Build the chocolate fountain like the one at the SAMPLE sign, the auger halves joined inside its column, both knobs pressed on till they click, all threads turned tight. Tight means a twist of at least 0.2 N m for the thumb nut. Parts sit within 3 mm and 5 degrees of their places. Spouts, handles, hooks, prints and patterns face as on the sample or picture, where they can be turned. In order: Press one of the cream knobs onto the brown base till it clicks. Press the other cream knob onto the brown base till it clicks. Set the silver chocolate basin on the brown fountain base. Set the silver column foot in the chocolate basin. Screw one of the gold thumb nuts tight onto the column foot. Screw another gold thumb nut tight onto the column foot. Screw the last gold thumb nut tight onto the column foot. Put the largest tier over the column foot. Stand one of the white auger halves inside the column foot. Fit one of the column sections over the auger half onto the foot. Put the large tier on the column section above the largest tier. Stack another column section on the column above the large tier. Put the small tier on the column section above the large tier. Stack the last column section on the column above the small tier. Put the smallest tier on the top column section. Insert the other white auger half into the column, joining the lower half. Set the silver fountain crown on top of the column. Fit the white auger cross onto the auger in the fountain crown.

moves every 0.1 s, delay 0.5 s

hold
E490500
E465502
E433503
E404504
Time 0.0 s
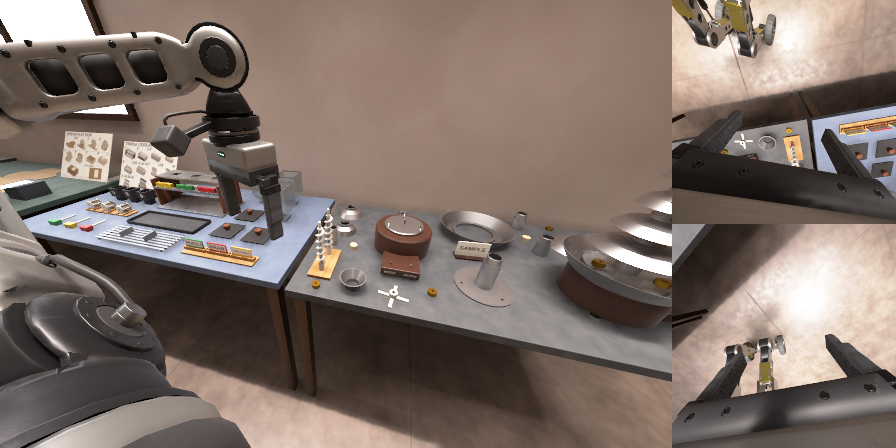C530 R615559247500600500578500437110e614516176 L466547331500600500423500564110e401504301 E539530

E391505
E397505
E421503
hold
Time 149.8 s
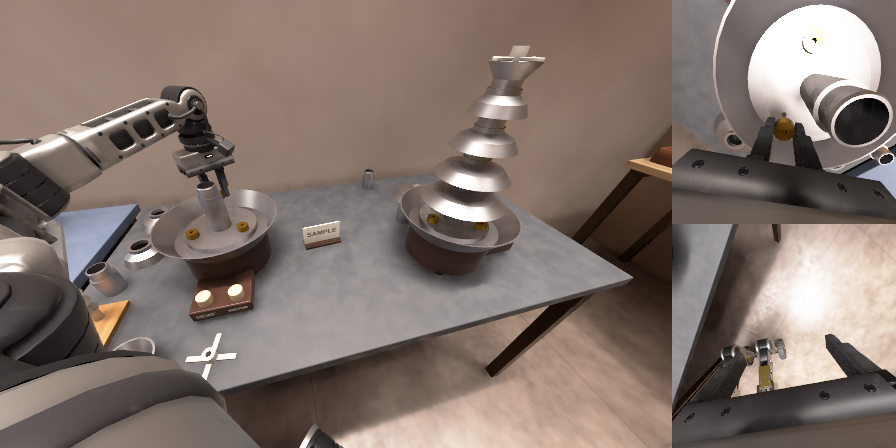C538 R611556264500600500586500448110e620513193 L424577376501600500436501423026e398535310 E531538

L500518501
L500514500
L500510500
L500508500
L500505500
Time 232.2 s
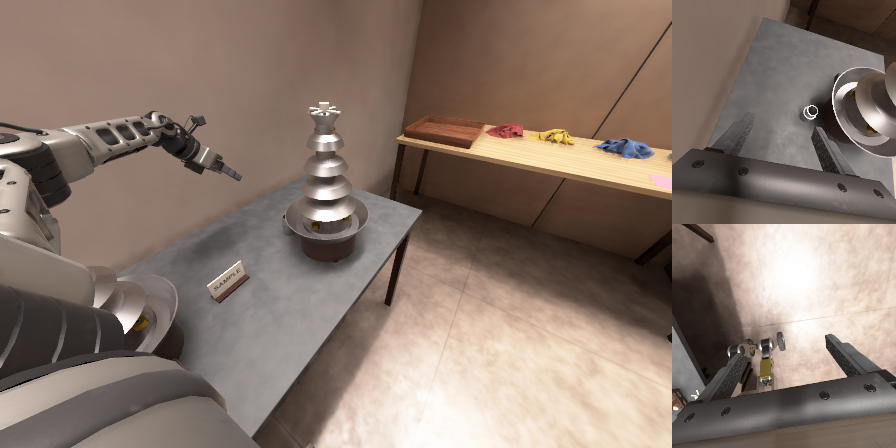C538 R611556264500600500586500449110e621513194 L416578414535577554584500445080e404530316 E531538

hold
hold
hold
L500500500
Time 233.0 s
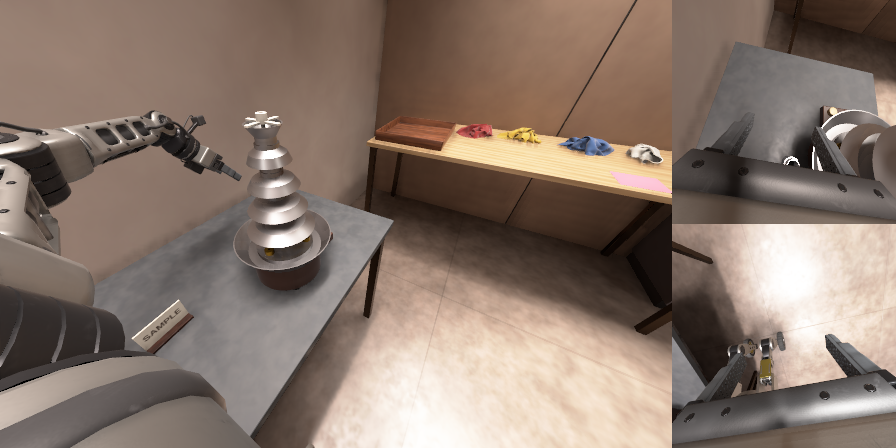C538 R611556264500600500586500449110e620513193 L416578414535577554584500445080e401530313 E531538

L497532479500508500500
L496537474500510500500
L493539470500510500500
L492539468500510500500
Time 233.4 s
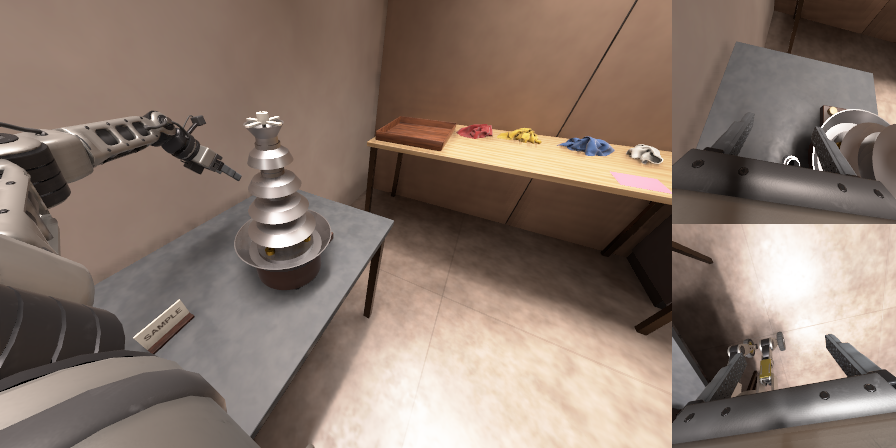C538 R611556264500600500586500449110e620513193 L416578414535577554583500445080e400530312 E531538

L491537468500510500500
L492537468500510500500
L495539472500510500500
L499540479500510500500
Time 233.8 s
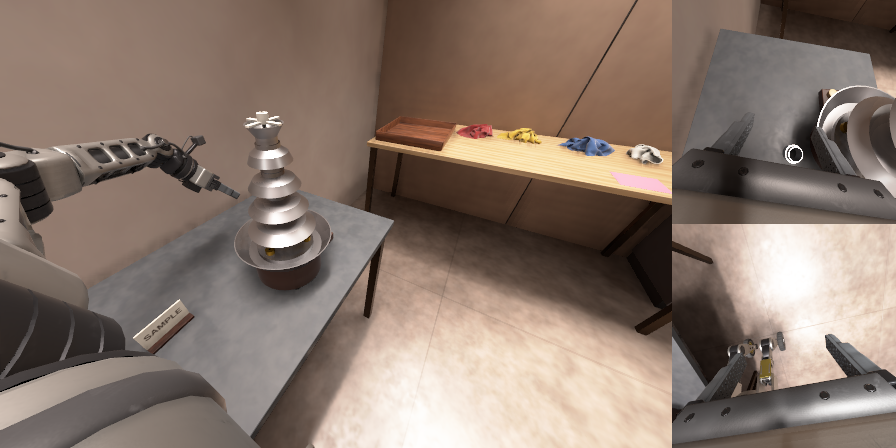C538 R611556264500600500586500448110e620513193 L415593404542577549576501435080e395534306 E531538

L505533490500508500500
L509524499500505500500
L507513502e509507509
Le501506501
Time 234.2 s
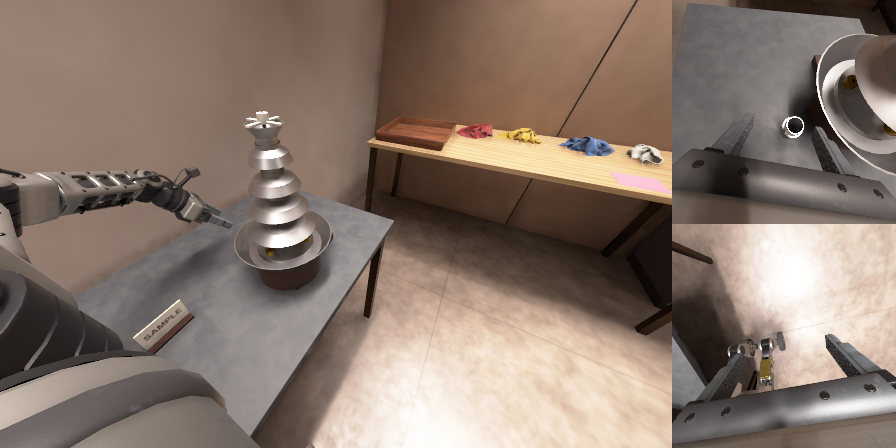C538 R611556264500600500586500448110e620513193 L411612388549577541564501423080e392536303 E531538

L500500500
hold
L501500501
L505508504
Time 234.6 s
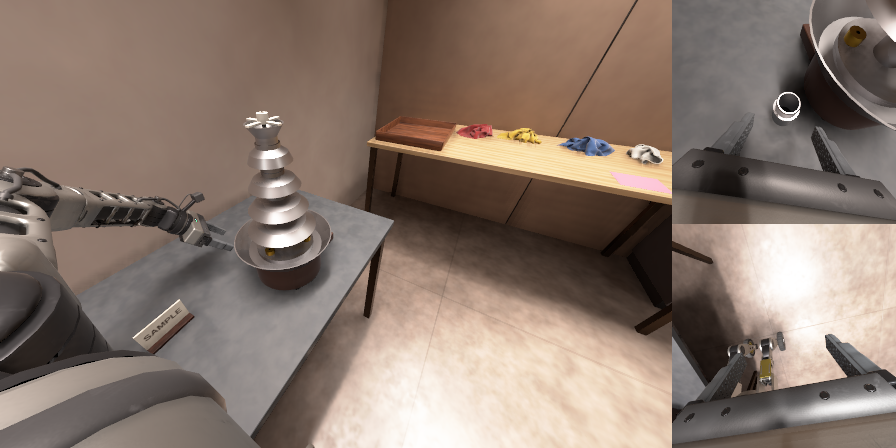C538 R611556264500600500586500448110e620513193 L414623386553577537557500418080e397539309 E531538

L511515507
L515520509
L515521510
L513519509
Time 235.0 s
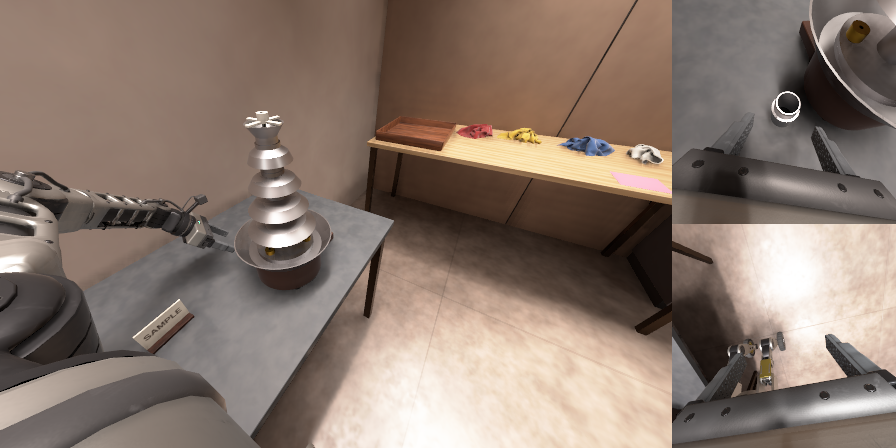C538 R611556264500600500586500448110e620513193 L414623386553577537557501418080e397539308 E531538

L511515507
L509512506
L506509504
L503505502
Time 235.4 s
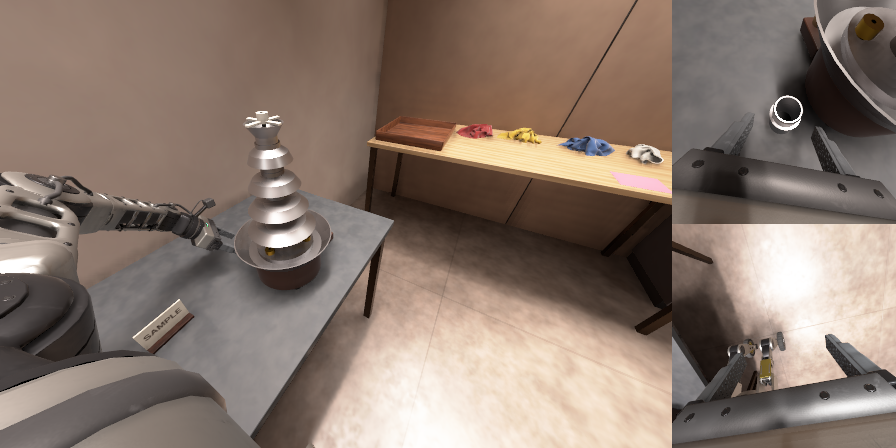C538 R611556264500600500586500449110e620513193 L420632390553577537557500418080e404545314 E531538

L501501501500500500500
L500500500
L500500500500500500460
L500500500500500500460
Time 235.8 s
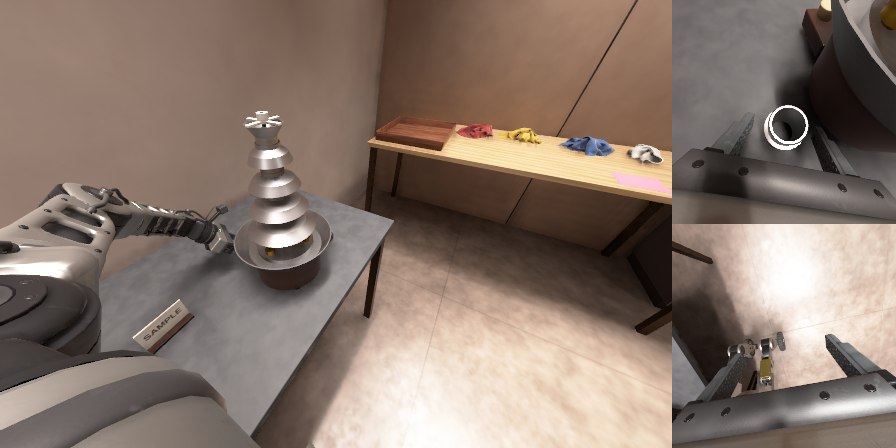C538 R611556264500600500586500449110e620513193 L423637392553577537557500418080e409550317 E531538

L500500500500500500460
L500500500500500500490
L500500500500500500490
L500500500500500500490
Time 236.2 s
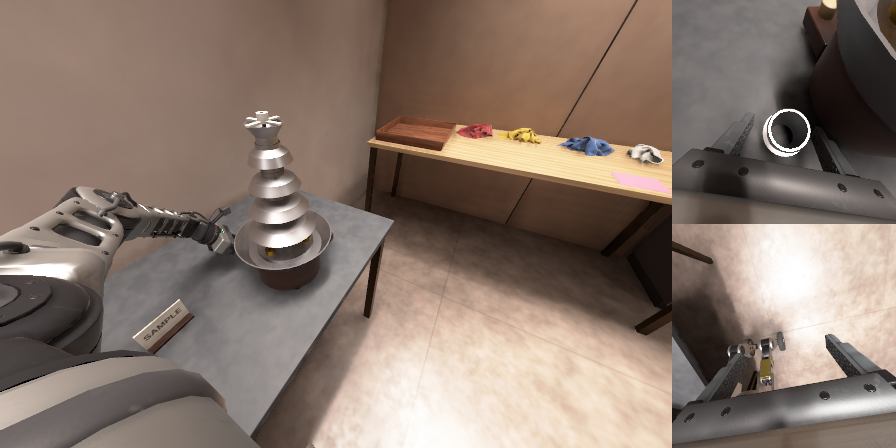C538 R611556264500600500586500449110e620513193 L424638393553577537557500418066e409551317 E531538

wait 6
L499500500
L498499500
hold
hold
hold
L495492496
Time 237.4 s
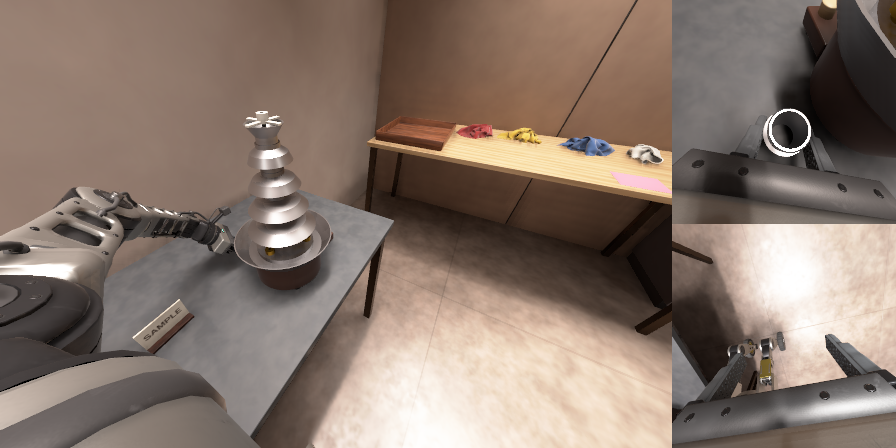C538 R611556264500600500586500449110e620513193 L424638393553577537557500418047e409551317 E531538

L489484493
L485478491
L486475491500499500500
L487467497500495500500
L489460504500492500500
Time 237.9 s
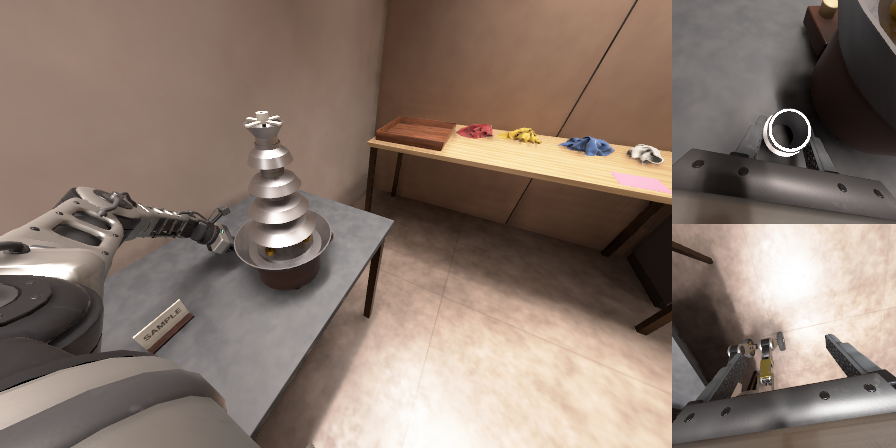C538 R611556264500600500586500448110e620513193 L423636392553577537557500418047e408550316 E531538

L494457515500491499500
L501457524500490499500
L505458527499490500500
L505458528500490500500
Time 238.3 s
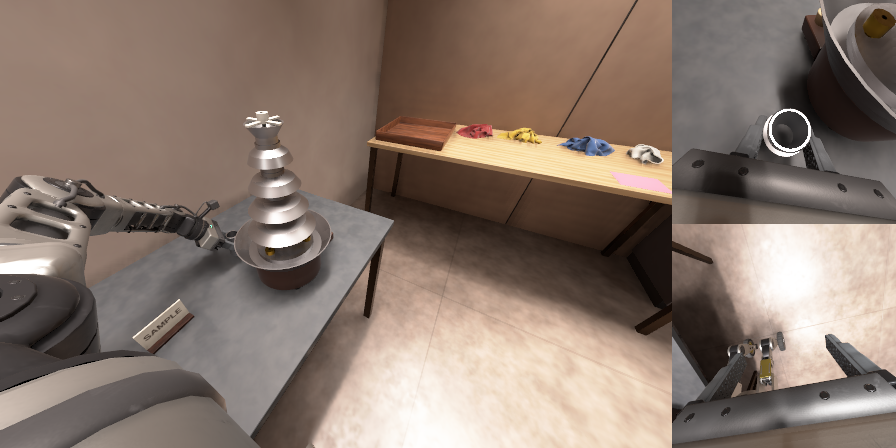C538 R611556264500600500586500448110e620513193 L417627389552577538559501419047e399540310 E531538

L505458528500490500500
L505458527500490500500e507491509
Re500499500 L505457525500489500500e508489509
L505459522500488500500e509490509
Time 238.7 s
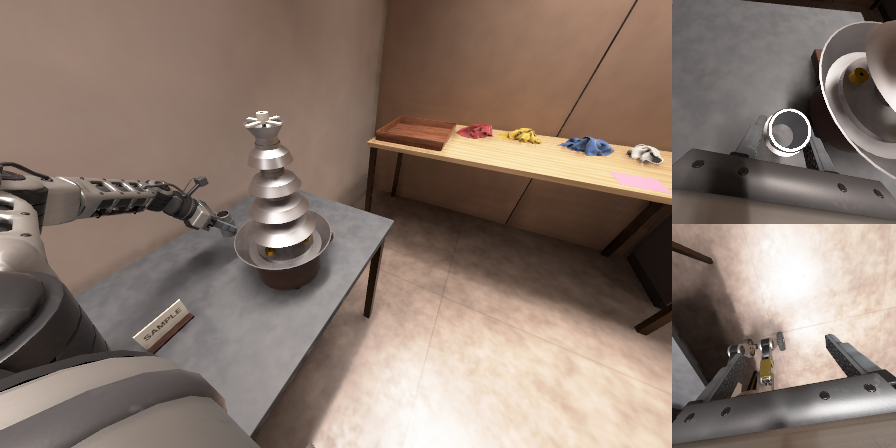C538 R611556264500600500586500448110e620513193 L415608396546576545570500428047e395536306 E531538

L504468517500488500500e506492505
L503480510500490500500
L502491504501495500500
L501497501
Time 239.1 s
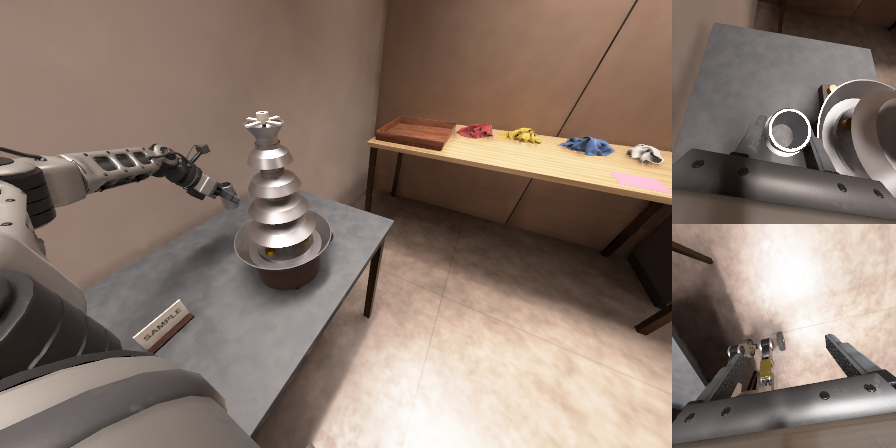C538 R611556264500600500586500449110e620513193 L418590409539577551580500440047e398533310 E531538

hold
hold
hold
hold
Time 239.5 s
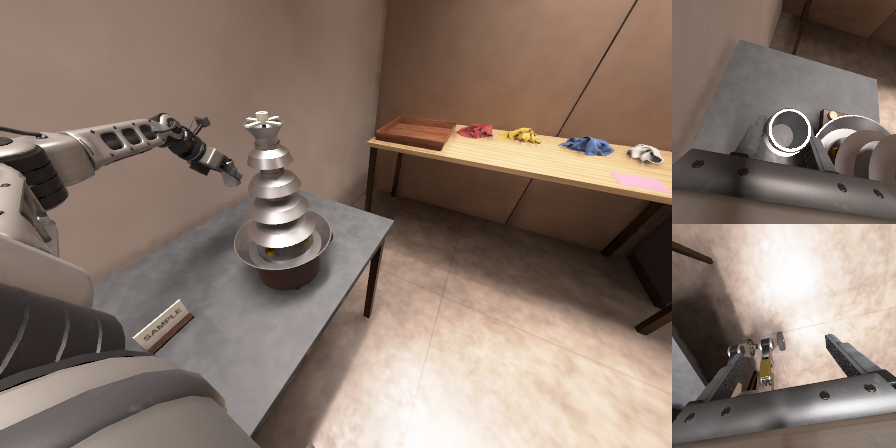C538 R611556264500600500586500448110e620513193 L419578415530577557588500453047e400530312 E531538

hold
L501500499
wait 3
B499500503
B497500510
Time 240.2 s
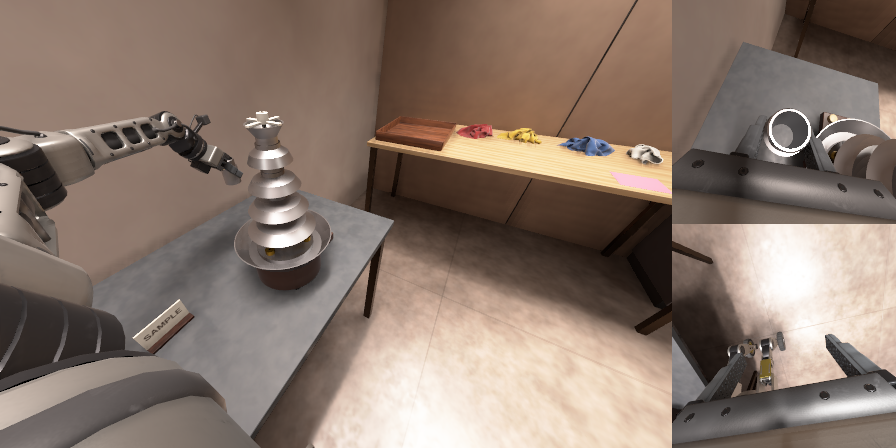C538 R611556264500600500586500449110e620513193 L419577415530576557588500453047e400530311 E531538

B495500521
L498500499 B493500533
R499500501 B491500543
L498500499 B488499552
B486499560
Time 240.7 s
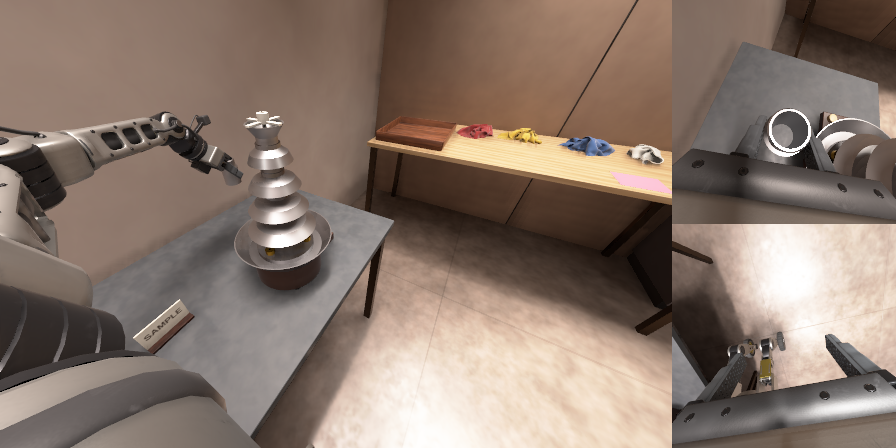C538 R611556264500600500586500449110e620513193 L419577415530576557588500453047e399530310 E531538

B485499567
L499499500 B485499571
B484499574
R500500500 B484499576
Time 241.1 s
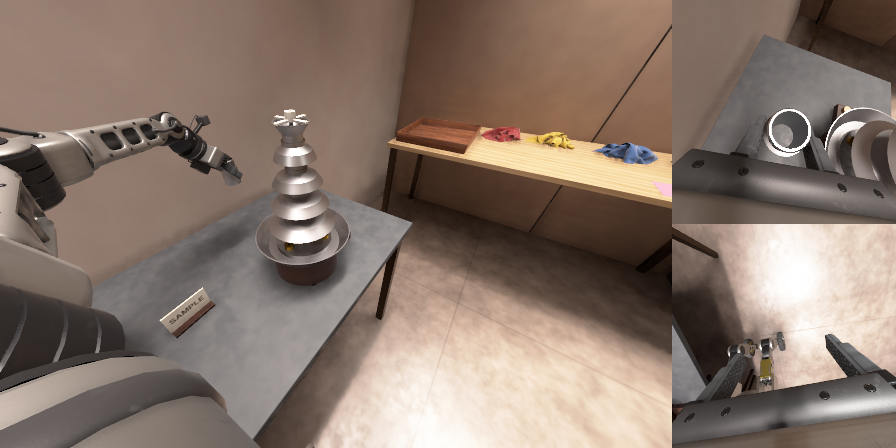C538 R611556264500600500586500449110e620513195 L419578415530576557588500453047e397530308 E531538

B483499577
B484499575
B485499571
B486499565
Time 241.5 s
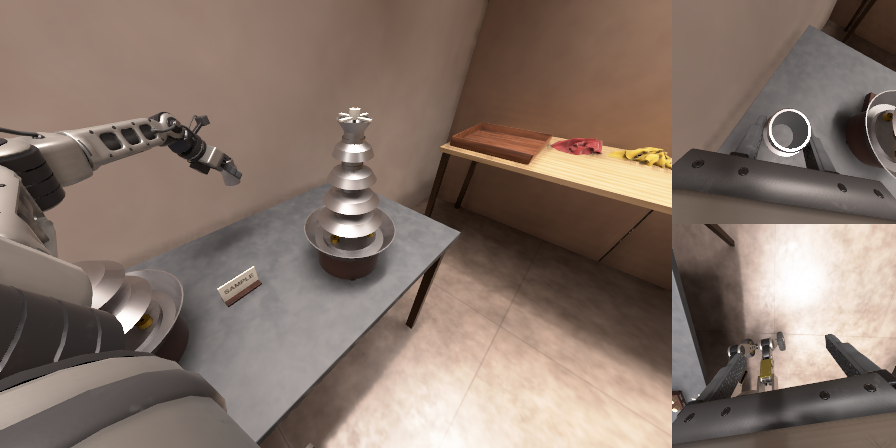C538 R611556264500600500586500449110e620513196 L419578415530576557588500453047e396530307 E531538

B487499559
B488499551
L501500500 B490499542
R501500499 B493500532
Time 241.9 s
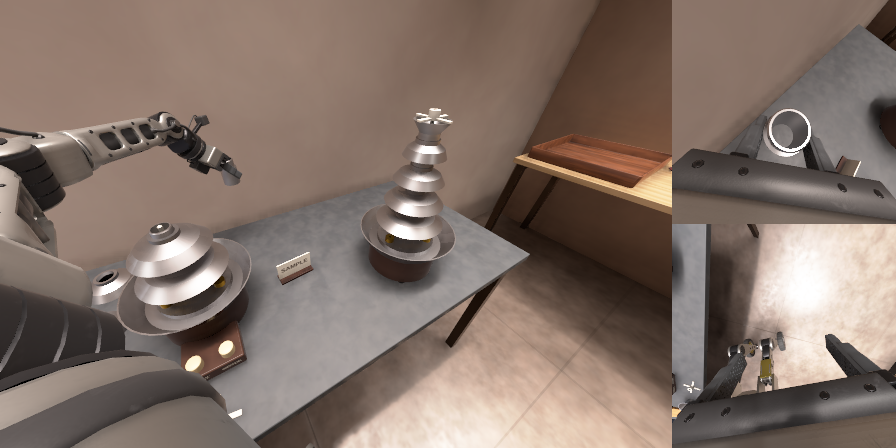C538 R611556264500600500586500448110e620513196 L419578415530576557588500453047e397530308 E531538

L502499500 B496500521
B498500510
R501500499 L502499501
hold
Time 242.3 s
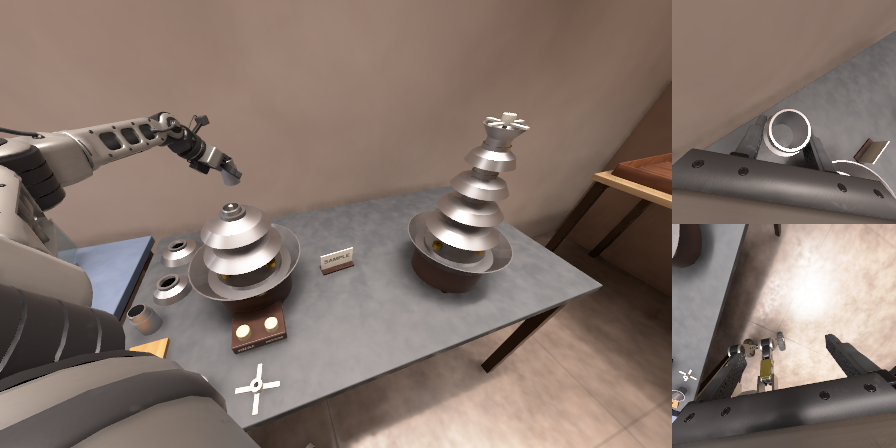C538 R611556264500600500586500448110e620513195 L419578415530576557588500453047e398530309 E531538

hold
hold
hold
L507496489500495500500
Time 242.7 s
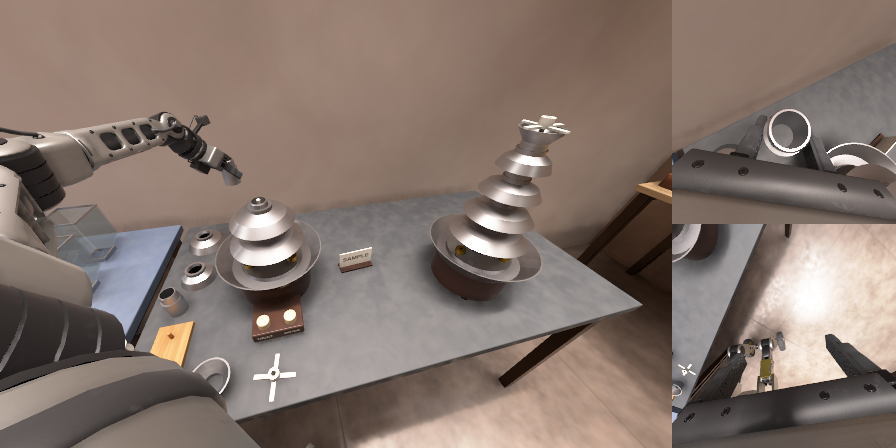C538 R611556264500600500586500448110e620513193 L419577415530576557588500453047e400530311 E531538

L516491478500490500500
L522485469500486500500
L525483464499484500500
L526481462500483500500
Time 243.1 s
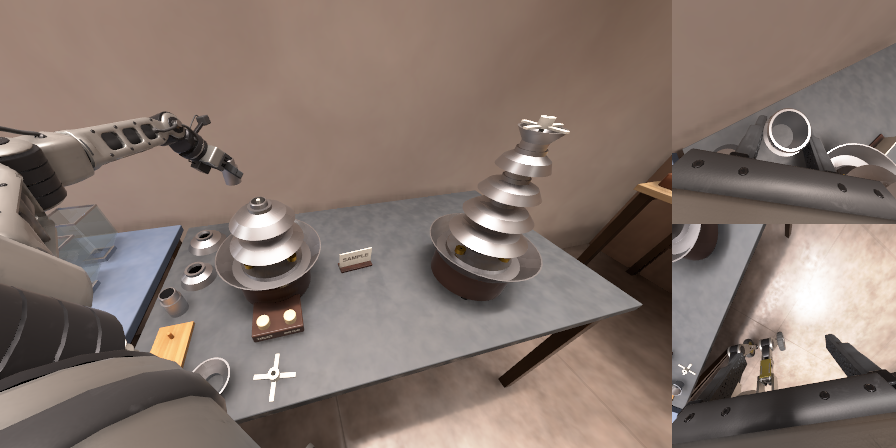C538 R611556264500600500586500449110e620513193 L420577414529577557589500454047e400530311 E531538

L526479462500482500500
L526477462500483500500
L526476462499484500500
L526476462499484500500
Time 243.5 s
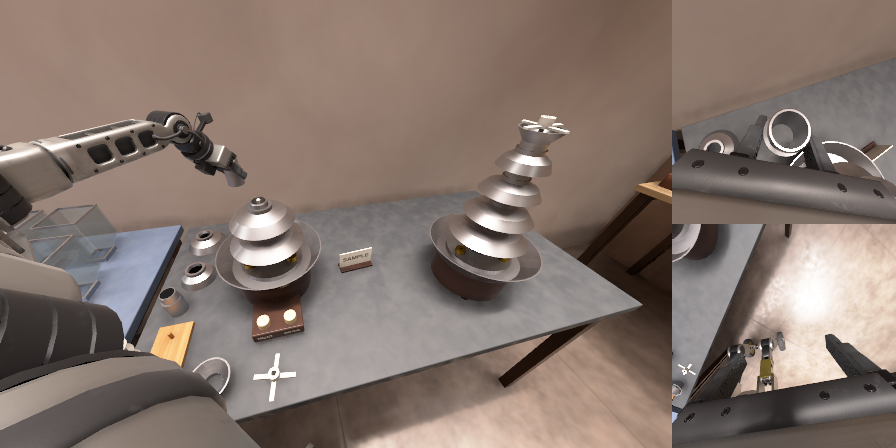C538 R611556264500600500586500448110e620513193 L428572402518577562596501471047e392534301 E531538

L526477462499484500500
L526482462499483500500
L524489465499483500500
L517504475499486500500
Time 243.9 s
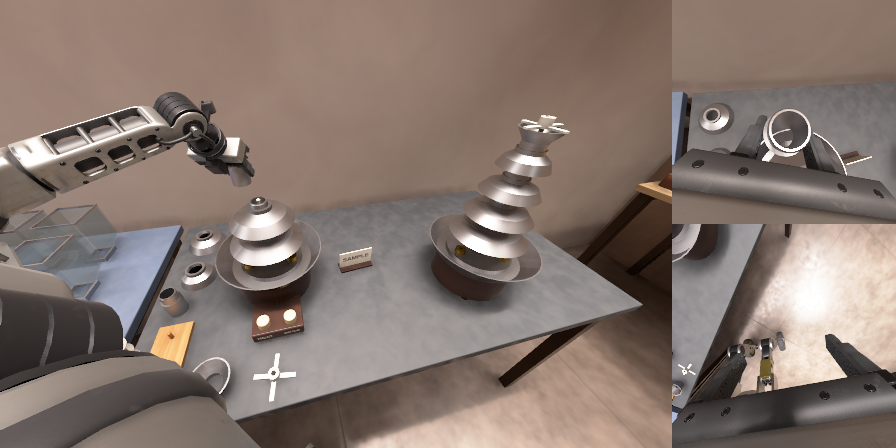C538 R611556264500600500586500448110e620513193 L441561383499576565600501500047e390535299 E531538

L509516485499489500500
L503513493
L501504498
L500501499499500500500
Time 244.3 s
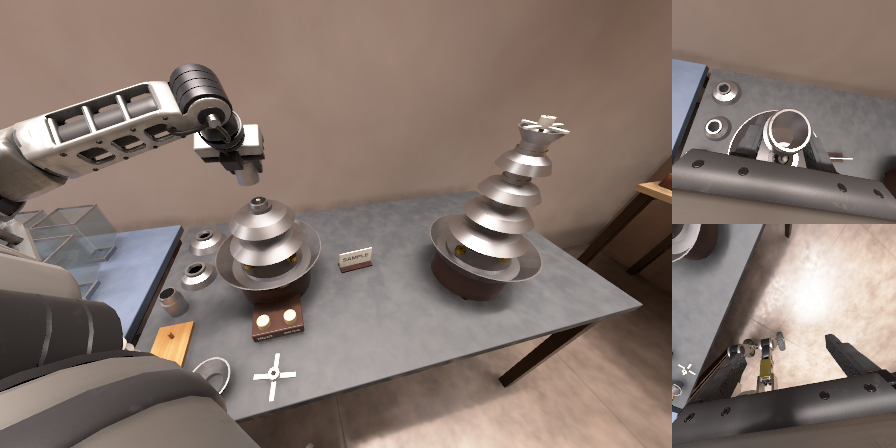C538 R611556264500600500586500448110e620513193 L451554369485576564598500522047e395530306 E531538

L500500500
L500501500
L500509500
L500517501499500501500
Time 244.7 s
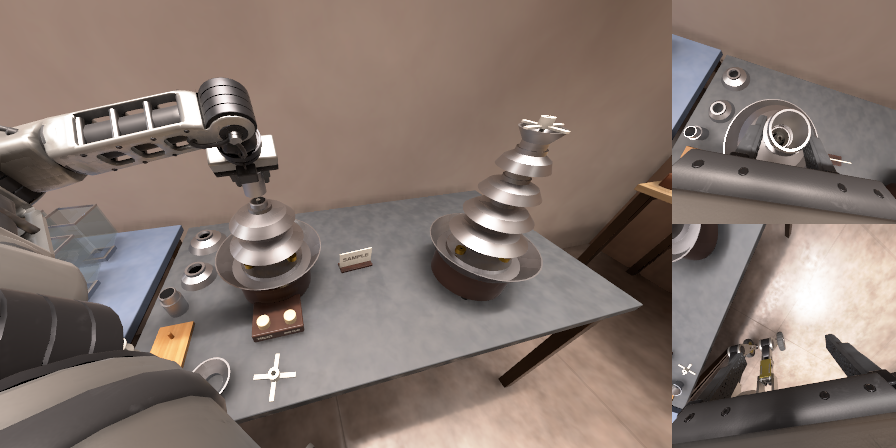C538 R611556264500600500586500449110e620513193 L453558365479576561595500532047e397529308 E531538

L500516501
L501512500
L500509499
L500508500
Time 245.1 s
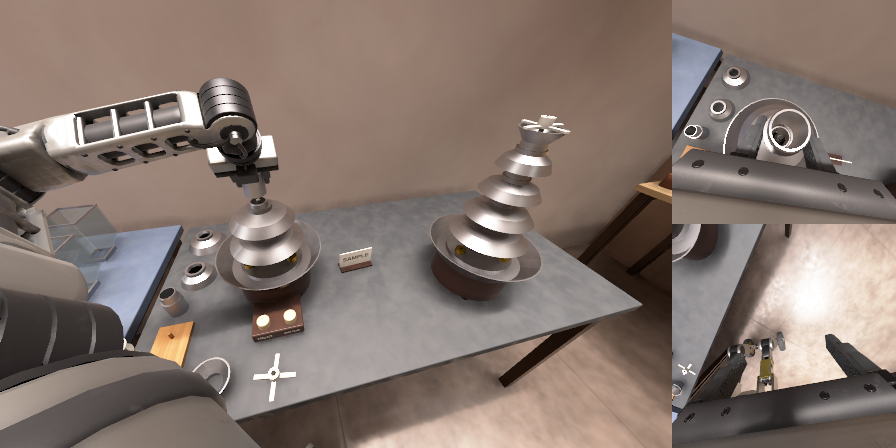C538 R611556264500600500586500449110e620513193 L453560365479577561595500532047e397529308 E531538

L500505500
L500503499
hold
hold
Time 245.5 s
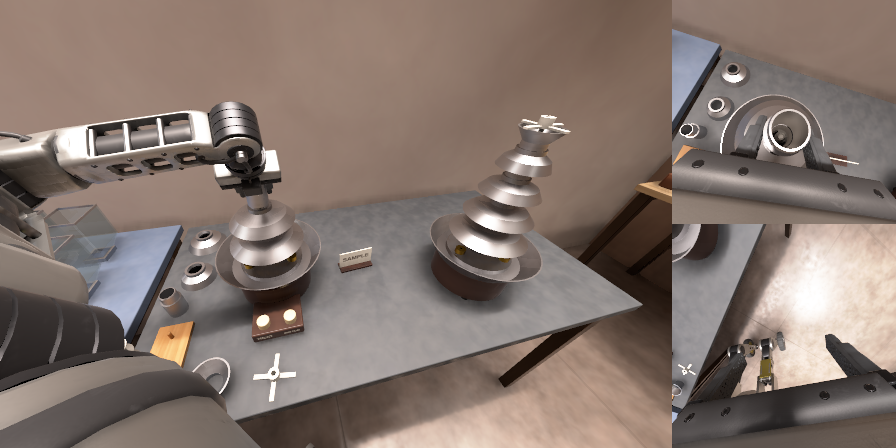C538 R611556264500600500586500448110e620513193 L453566366479577560595501532047e397530308 E531538

L500503500499500500521
hold
hold
hold
hold
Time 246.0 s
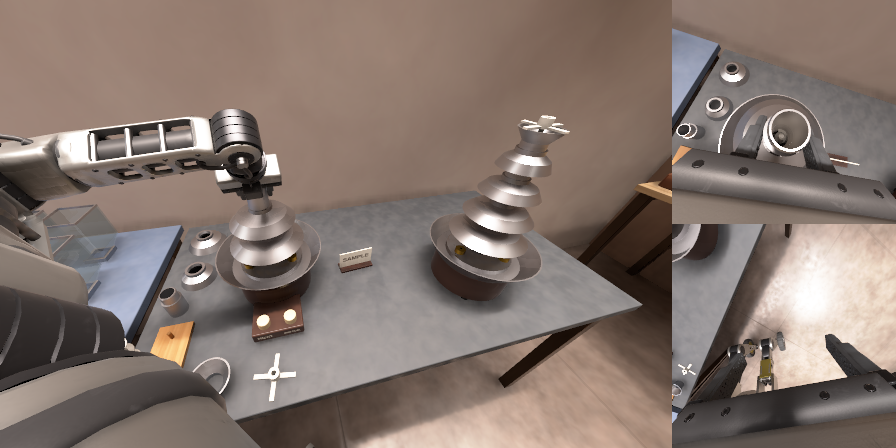C538 R611556264500600500586500448110e620513193 L453567366479576561595501532047e397530308 E531538

hold
hold
hold
hold
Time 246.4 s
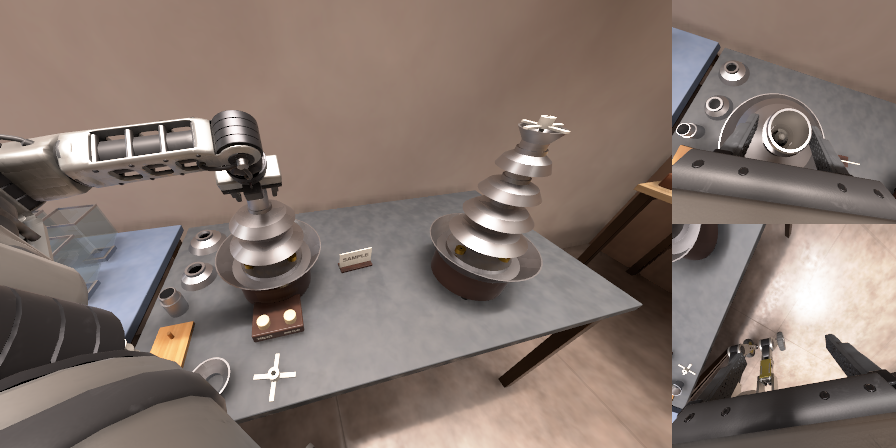C538 R611556264500600500586500448110e620513193 L453568366479577560595501532068e397530308 E531538

L500499501
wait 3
L500488500
L500475501e503492501
L497468504e503490501
L492468510500500500517
L480480522
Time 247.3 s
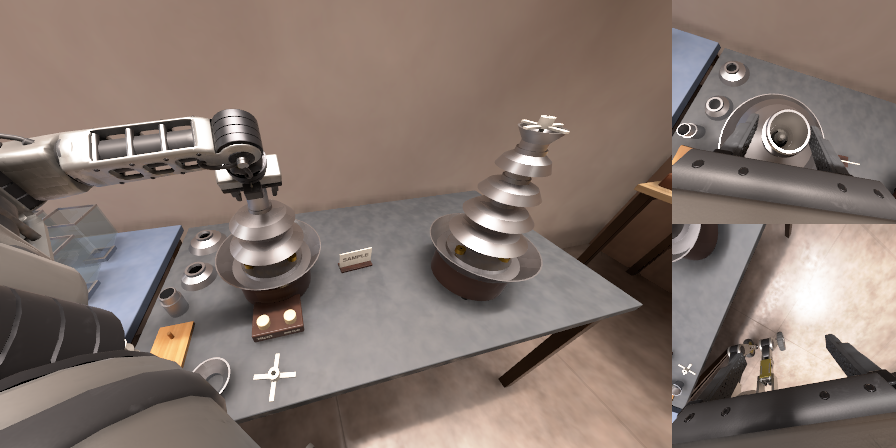C538 R611556264500600500586500449110e620513193 L453567366479577560595501532068e397530308 E531538

L468496532
L462512533
L460521528
L460528521501499500500
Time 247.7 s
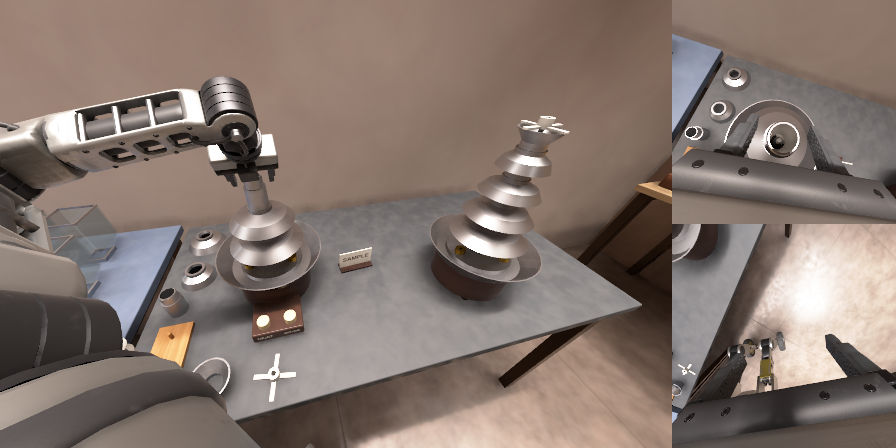C538 R611556264500600500586500449110e620513193 L451553369479577560595501532068e397527309 E531538

L460532516
L460535512
L461536510
L462537508e493513484
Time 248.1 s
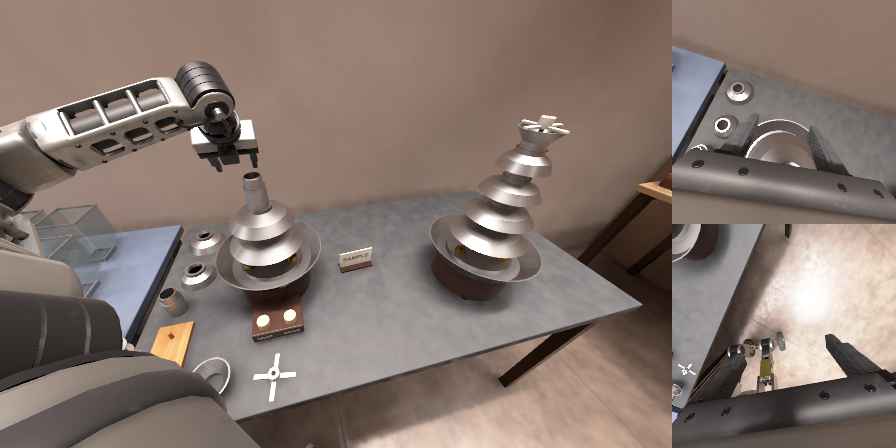C538 R611556264500600500586500448110e620513193 L436558381479577560595501532085e393532304 E531538

L463538507e493511485
L464538509
L464539509
L465538511
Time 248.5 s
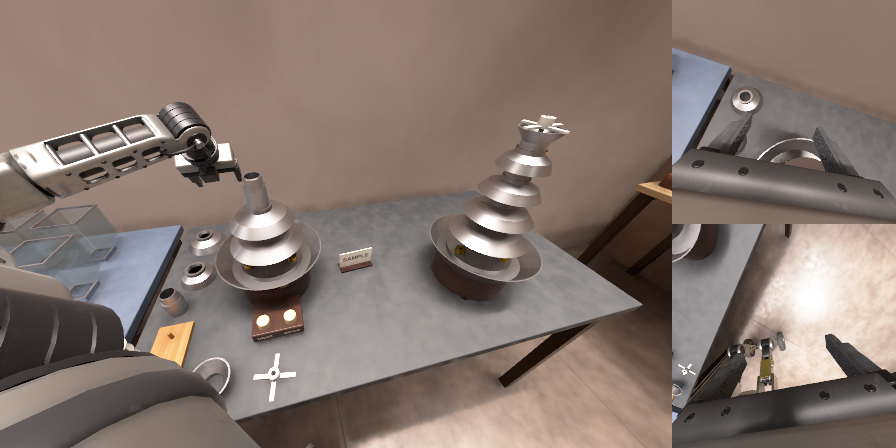C538 R611556264500600500586500448110e620513193 L418573387479577560595501533085e388537296 E531538

L466538514
L467538518
L469538520
L472538522
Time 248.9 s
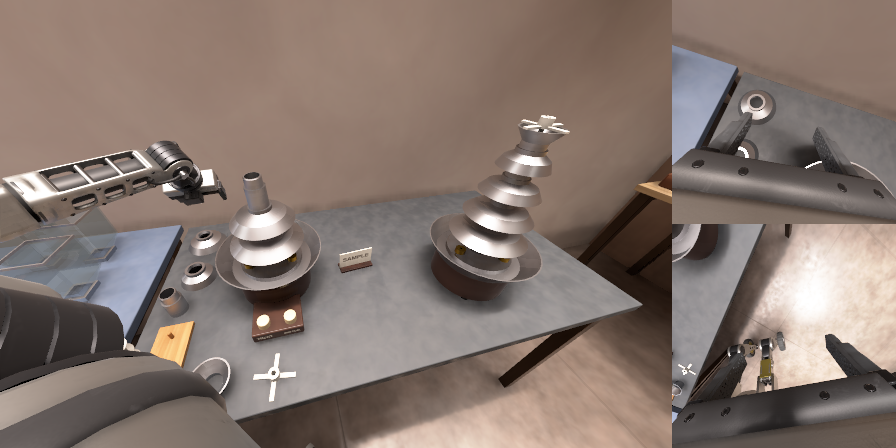C538 R611556264500600500586500448110e620513193 L400592392478577560594501533085e386539292 E531538

Re500499500 L476537524e529506539
L483532521501499500500e529516532
L488533516e528523527
L495520510
